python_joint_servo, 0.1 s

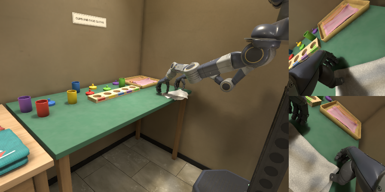R joints 13 38 -12 68 11 -73 -1, 627 -237 29, -8 4 -100, 100 0 -8, 49, tips 15 15 124, 21 78 125, 4 78 125, -13 79 122, -28 78 110. L joints -8 66 -64 36 33 -59 48, 670 -39 29, -8 -4 -100, -100 0 8, 49, tips 15 -14 125, 21 -79 126, 4 -79 126, -13 -77 122, -29 -79 110. Torso joints 574. Base. Camera 18 1061 417, 58 -75 -33, -77 -63 7
right.servo_j([0.234, 0.662, -0.206, 1.195, 0.187, -1.275, -0.019])
right.gripper.move(0.049)
right.move_thumb(0.015, 0.015, 0.124)
right.move_index(0.021, 0.078, 0.125)
right.move_middle(0.004, 0.078, 0.125)
right.move_ring(-0.013, 0.079, 0.122)
right.move_little(-0.028, 0.078, 0.110)
left.servo_j([-0.141, 1.149, -1.110, 0.623, 0.579, -1.029, 0.837])
left.gripper.move(0.049)
left.move_thumb(0.015, -0.014, 0.125)
left.move_index(0.021, -0.079, 0.126)
left.move_middle(0.004, -0.079, 0.126)
left.move_ring(-0.013, -0.077, 0.122)
left.move_little(-0.029, -0.079, 0.110)
torso.move(0.574)
base.move(0.000, 0.000, 0.000)

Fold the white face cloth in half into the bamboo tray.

right.servo_j([0.235, 0.656, -0.205, 1.203, 0.187, -1.263, -0.022])
right.gripper.move(0.050)
right.move_thumb(0.015, 0.014, 0.124)
right.move_index(0.021, 0.080, 0.125)
right.move_middle(0.004, 0.079, 0.125)
right.move_ring(-0.012, 0.080, 0.122)
right.move_little(-0.027, 0.082, 0.109)
left.servo_j([-0.131, 1.142, -1.117, 0.645, 0.562, -1.025, 0.854])
left.gripper.move(0.051)
left.move_index(0.021, -0.080, 0.125)
left.move_ring(-0.013, -0.080, 0.121)
left.move_little(-0.027, -0.082, 0.109)
